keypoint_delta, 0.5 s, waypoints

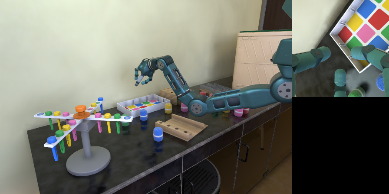R -51 265 1077, -46 75 49, 51 67 -54, 36, tips 0 -26 153, 23 13 153, -23 13 152. Base. Camera 475, -1 32 95, 100 4 0

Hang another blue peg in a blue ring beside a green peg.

R606542637544496534522492529t500500500i499500500m500500500 B500500500
